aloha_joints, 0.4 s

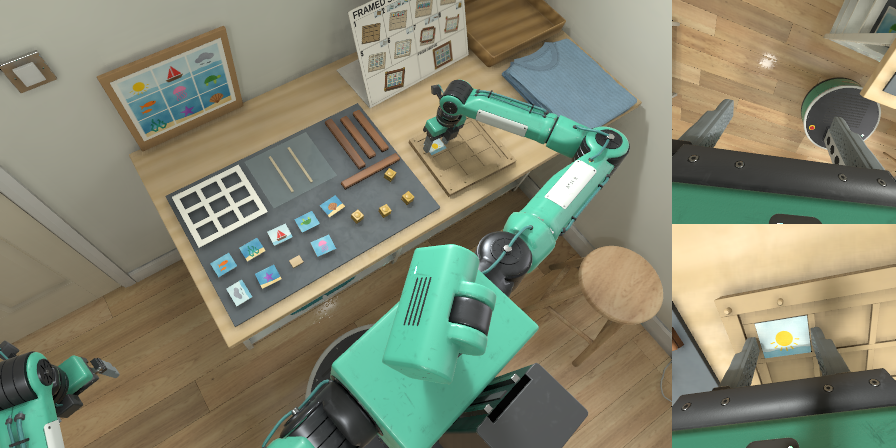R joints 82 90 -90 107 89 -81 30, 449 -553 26, 1 3 -100, -23 -97 -3, 59. L joints 6 104 12 109 109 -102 22, 423 522 266, 0 0 -100, 0 -100 0, 110. Torso joints 549. Base. Camera 75 247 1188, 29 -30 -91, -67 -74 3
[0.102, 1.812, 0.217, 1.899, 1.910, -1.786, 0.380, 1.00, 1.427, 1.573, -1.570, 1.876, 1.552, -1.412, 0.530, 0.54, 0.549, 0.000, 0.000, 0.000]

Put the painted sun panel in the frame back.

[0.101, 1.812, 0.217, 1.898, 1.910, -1.786, 0.379, 1.00, 1.459, 1.555, -1.514, 1.919, 1.574, -1.499, 0.522, 0.54, 0.549, 0.000, 0.000, 0.000]
